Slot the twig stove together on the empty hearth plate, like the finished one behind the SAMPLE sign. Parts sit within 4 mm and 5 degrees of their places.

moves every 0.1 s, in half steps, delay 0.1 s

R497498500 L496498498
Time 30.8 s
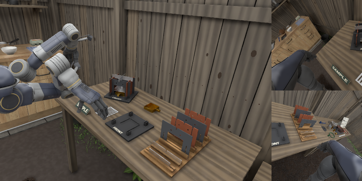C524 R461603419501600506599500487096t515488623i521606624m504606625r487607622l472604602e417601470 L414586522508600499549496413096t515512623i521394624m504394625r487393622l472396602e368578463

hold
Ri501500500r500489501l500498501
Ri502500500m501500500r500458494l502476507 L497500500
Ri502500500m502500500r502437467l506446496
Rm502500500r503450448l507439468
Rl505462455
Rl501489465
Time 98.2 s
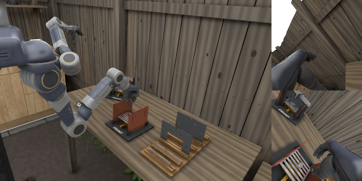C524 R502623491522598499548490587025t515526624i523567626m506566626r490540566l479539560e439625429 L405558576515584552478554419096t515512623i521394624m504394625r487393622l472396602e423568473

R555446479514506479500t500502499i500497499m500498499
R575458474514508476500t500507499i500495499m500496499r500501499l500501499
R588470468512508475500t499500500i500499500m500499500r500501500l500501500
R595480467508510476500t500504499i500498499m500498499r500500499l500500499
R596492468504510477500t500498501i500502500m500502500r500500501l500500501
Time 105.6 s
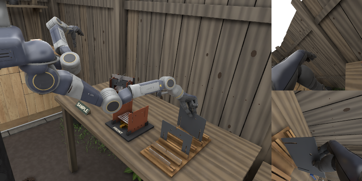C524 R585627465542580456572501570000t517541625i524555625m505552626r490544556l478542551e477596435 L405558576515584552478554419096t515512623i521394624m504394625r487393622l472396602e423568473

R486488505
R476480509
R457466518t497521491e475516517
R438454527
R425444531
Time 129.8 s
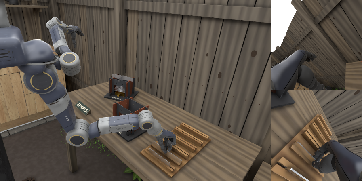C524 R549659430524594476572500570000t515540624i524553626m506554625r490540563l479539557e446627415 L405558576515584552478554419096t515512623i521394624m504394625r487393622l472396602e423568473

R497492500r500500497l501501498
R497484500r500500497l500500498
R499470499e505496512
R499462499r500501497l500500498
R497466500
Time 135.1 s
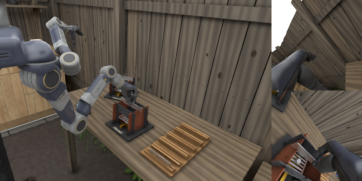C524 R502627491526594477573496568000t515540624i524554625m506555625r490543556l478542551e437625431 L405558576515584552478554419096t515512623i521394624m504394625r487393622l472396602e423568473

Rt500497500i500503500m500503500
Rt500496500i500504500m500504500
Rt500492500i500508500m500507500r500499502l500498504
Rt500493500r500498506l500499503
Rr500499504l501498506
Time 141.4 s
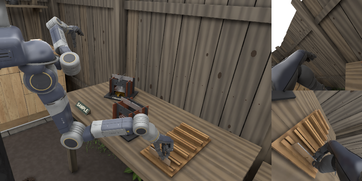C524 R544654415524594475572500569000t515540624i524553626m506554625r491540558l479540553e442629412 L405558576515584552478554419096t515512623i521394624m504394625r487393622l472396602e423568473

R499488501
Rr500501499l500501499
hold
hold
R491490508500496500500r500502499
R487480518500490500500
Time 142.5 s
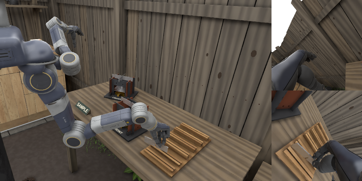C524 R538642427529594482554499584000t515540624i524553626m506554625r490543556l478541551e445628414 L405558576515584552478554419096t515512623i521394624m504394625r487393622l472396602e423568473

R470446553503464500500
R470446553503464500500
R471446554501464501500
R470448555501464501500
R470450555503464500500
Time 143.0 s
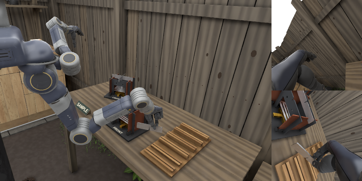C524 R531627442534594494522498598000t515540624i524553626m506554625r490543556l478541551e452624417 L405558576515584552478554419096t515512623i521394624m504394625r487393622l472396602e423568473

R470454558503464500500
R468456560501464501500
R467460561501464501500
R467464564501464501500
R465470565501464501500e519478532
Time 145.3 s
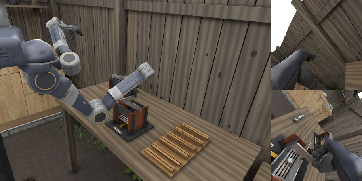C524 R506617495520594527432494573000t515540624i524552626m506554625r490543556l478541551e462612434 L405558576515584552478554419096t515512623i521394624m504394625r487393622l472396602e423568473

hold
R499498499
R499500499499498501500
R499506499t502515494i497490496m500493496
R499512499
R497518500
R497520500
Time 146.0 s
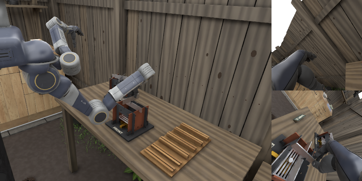C524 R506619495519595526431494572000t515540624i524552626m506553624r490543556l478541551e462612434 L405558576515584552478554419096t515512623i521394624m504394625r487393622l472396602e423568473

R497522500
R499522499
R499520499
R499516499
R497514500
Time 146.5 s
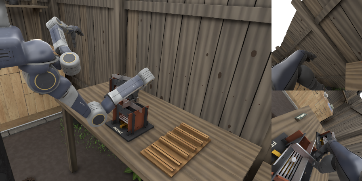C524 R506625495519595526431494572000t515540624i524552626m507553624r490543556l478541551e461614432 L405558576515584552478554419096t515512623i521394624m504394625r487393622l472396602e423568473

R497510500
R497504500
R499500499
hold
hold
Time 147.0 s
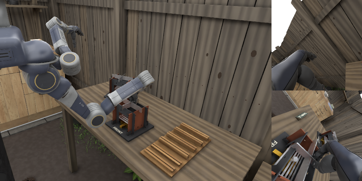C524 R506627495519595526431494572000t515540624i524552626m507553624r490543556l478541551e460615432 L405558576515584552478554419096t515512623i521394624m504394625r487393622l472396602e423568473

R497496500t501508498i499495499m500497499
R497494500t500500501i500499500m500499500
Rt500499500i500501500m500501500
Rt500498499i500505500m500503499
R497496497t500497499m500504500
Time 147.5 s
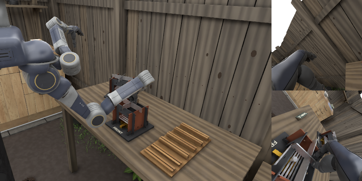C524 R506627495519595526431494572001t515537625i524553626m507554625r490543556l478541551e460615432 L405558576515584552478554419096t515512623i521394624m504394625r487393622l472396602e423568473

Rt500492499i500513500m500508500r500499502l500499501
Ri499509499m500507501r500497503l500499504
Rt500495500i499505499m500506501r500498506l500499503
Rr500499504l501499505
R497496500l501499504
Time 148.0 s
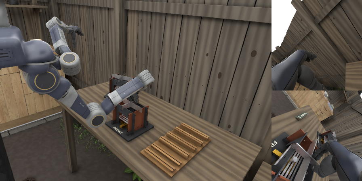C524 R506627495519595526431494572019t515530624i523564625m507563625r490540561l478540554e460615432 L405558576515584552478554419096t515512623i521394624m504394625r487393622l472396602e423568473

R497486500r500500502l501499504
R499474501500502500500r500500502l500500502
R500458503503508506500r500500502l500500502
R503446506508516514500r500500502l500500501
R504442507512522519500r500500502
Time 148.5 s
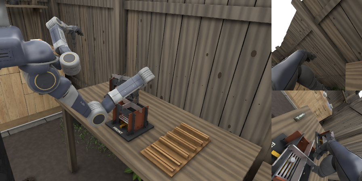C524 R506620496518595527435491575020t515529624i523564625m507564625r490540564l479539559e462612434 L405558576515584552478554419096t515512623i521394624m504394625r487393622l472396602e423568473

R504446507513526520500r500500502
R503446506513526520500
R501446504515526519500
R500444503516528518500e491496517
R499444499515530516500
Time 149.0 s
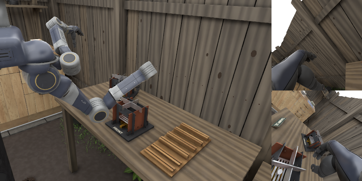C524 R507607498508593535455472585020t515529624i523564625m507564625r490540566l479539560e462610436 L405558576515584552478554419096t515512623i521394624m504394625r487393622l472396602e423568473

R496442493514530515500
R495442488515530513500
R489444483514530512500
R485448473514530512500
R480456461512532510500
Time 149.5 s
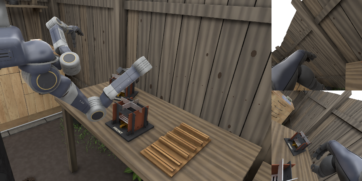C524 R506590495507588547488454588020t515529624i523564625m507564625r490540566l479539560e458612439 L405558576515584552478554419096t515512623i521394624m504394625r487393622l472396602e423568473

R475466452510532510500
R472480447510532510500
R474492448510530510500
R477502458507522507500
R484506471503514503500
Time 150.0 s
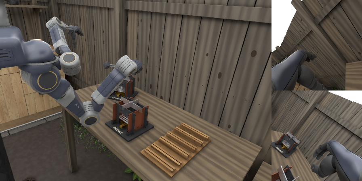C524 R501583484513584552516446583020t515529624i523564625m507564625r490540566l479539560e451617436 L405558576515584552478554419096t515512623i521394624m504394625r487393622l472396602e423568473

R492504486
hold
R499498499500500500500
hold
R497498500
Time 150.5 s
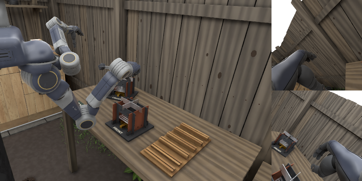C524 R499584480515584552523446581020t515529624i523564625m507564625r490540566l479539560e449620434 L405558576515584552478554419096t515512623i521394624m504394625r487393622l472396602e423568473

hold
hold
hold
hold
hold
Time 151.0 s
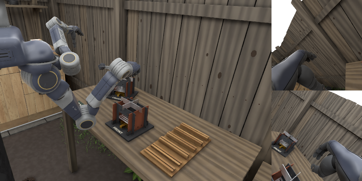C524 R499584480515584552522446581020t515529624i523564625m507564625r490540566l479539560e449620434 L405558576515584552478554419096t515512623i521394624m504394625r487393622l472396602e423568473

hold
hold
hold
hold
hold
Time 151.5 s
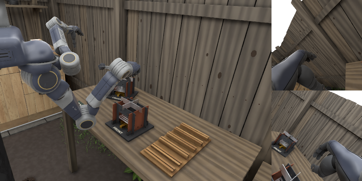C524 R499584480515584552522446581020t515529624i523564625m507564625r490540566l479539560e449620434 L405558576515584552478554419096t515512623i521394624m504394625r487393622l472396602e423568473

done
